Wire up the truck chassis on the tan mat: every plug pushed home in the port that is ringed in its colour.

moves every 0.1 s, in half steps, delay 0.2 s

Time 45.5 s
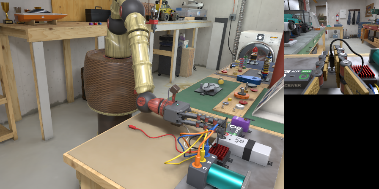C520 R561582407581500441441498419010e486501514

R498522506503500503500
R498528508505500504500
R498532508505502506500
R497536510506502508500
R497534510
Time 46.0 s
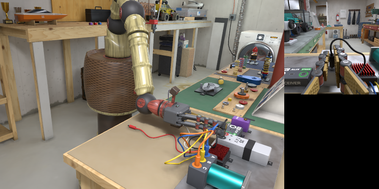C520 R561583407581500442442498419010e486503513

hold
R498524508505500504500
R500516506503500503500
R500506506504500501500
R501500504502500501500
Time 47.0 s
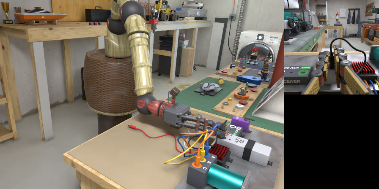C520 R561585407581501441441498419010e486503513

hold
hold
hold
hold
R489492509503500505500
R475492520511500514500
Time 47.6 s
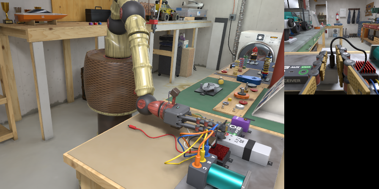C520 R561585408581501441441498419020e486503513

R451488533520500525500
R428486548529498536500
R408486556536496542500
R398490558537496544500
R394494556538496547500
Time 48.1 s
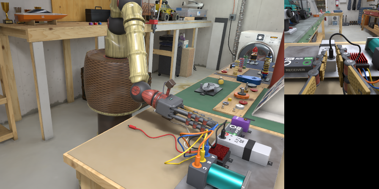C520 R552584413579521443442499419020e481487518

R392498554538494547500
R396498549539494545500
R402502544537496544500
R412502537533496543500
R419506535530496540500
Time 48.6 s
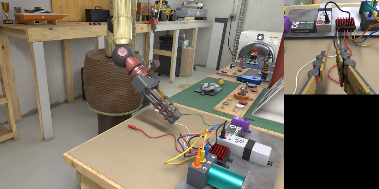C520 R526583426565565460445503417020e472459525

R428508531529496538500
R435512529528496539500
R443516525527498541500
R447522524526500545500
R457526519524500545500
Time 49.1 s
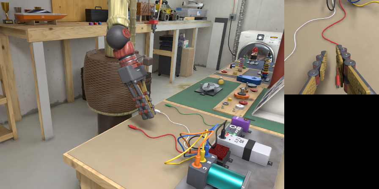C520 R507585433542588479446506416020e470448522

R471524512521502542500
R484520506515502534500
R493512504510502524500
R497506503504502514500
R499500504
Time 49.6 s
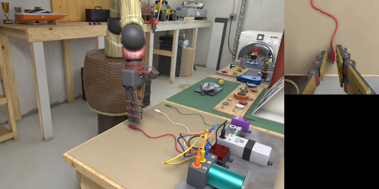C520 R496592437505600499444502417020e478451516

hold
hold
hold
R501510502
R502522501499500502500
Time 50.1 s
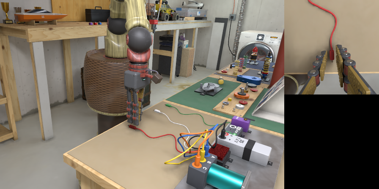C520 R495593437499600501443500418020e480453515

R501530502
R502526501
R501520502
R499512502
R499504502
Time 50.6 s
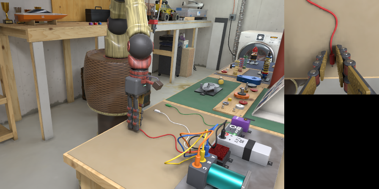C520 R496599437498600501443500418020e481457513

hold
hold
R499500502500500500480
hold
hold
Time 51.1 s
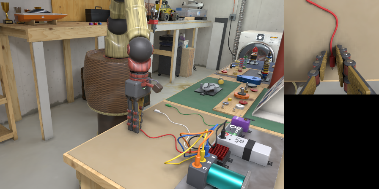C520 R496600437498600501443500418020e481458512

hold
hold
hold
hold
hold
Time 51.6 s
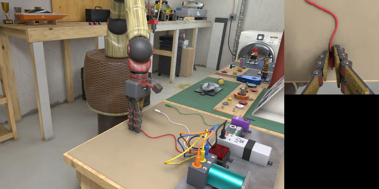C520 R496601437498600501443500418011e481458512

hold
hold
R501490504497500495500
R503474503494498486500
R517450499486496471500
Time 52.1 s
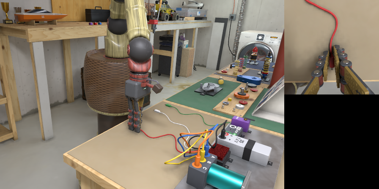C520 R496601437498600501443500418010e481458512

R535426494479496458500
R552416486474498453500
R569414477474500453500
R583420472474502455500
R594424465471502458500
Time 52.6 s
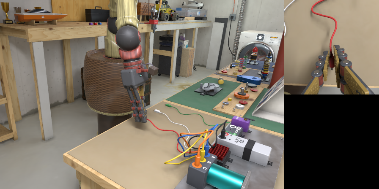C520 R502588435524596488446503416010e474448520

R600428465471502458500
R607434463470504460500
R612442460468504459500
R617450457466504459500
R617462457465504456500
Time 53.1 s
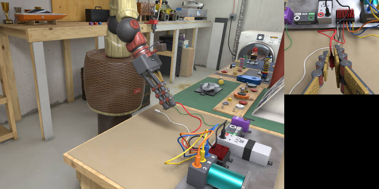C520 R523572428553579469445504416010e474446527

R619478458463504456500
R610500459459504455500
R594526465460504453500
R565548477463504456500
R538558490468502461500
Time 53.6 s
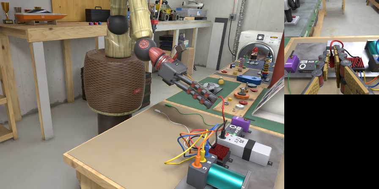C520 R556564416576540448443500418010e483463525

R515552500475502472500
R502538507485500481500
R500518508491500489500
hold
R501500504
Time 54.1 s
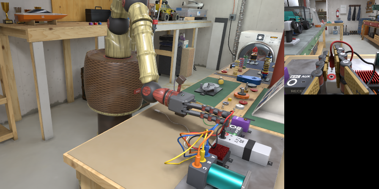C520 R565577412581504441441498419010e488492517

hold
hold
R499502502
R499508502501500498500
R499510502
